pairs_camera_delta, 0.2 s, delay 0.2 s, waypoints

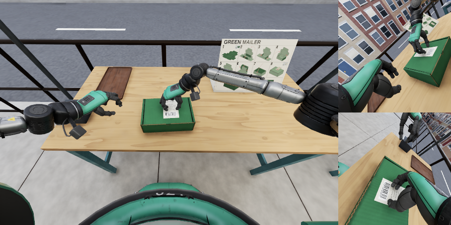R 13 -23 581, 4 60 80, -100 -4 9, 36, tips 15 21 124, 24 72 126, 6 72 125, -10 40 66, -22 39 59. L -225 -18 499, 23 25 94, -48 87 -12, 27, tips 15 -26 125, 24 -68 125, 6 -68 125, -10 -40 66, -22 -39 60. Base. Head 0 49. Camera 552, 0 -60 -80

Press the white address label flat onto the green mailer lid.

R: position x=+1 y=+8 z=+10 rotation rx=+0.2 ry=-1.7 rz=+1.3 grip=+1 thumb thumb_x=+0 thumb_y=-1 thumb_z=+0 index index_x=-1 index_y=+0 index_z=+0 middle middle_x=+0 middle_y=+0 middle_z=+0 ring ring_x=+0 ring_y=+0 ring_z=+0 little little_x=+0 little_y=+0 little_z=-2 | L: position x=+1 y=+0 z=-1 rotation rx=+0.1 ry=-0.2 rz=+0.0 grip=-1 thumb thumb_x=+0 thumb_y=+0 thumb_z=+0 index index_x=+0 index_y=+0 index_z=+0 middle middle_x=+0 middle_y=+0 middle_z=+0 ring ring_x=+0 ring_y=+0 ring_z=-1 little little_x=+0 little_y=+0 little_z=+0 | base forward=+0 left=+0 turn_left=+0.0
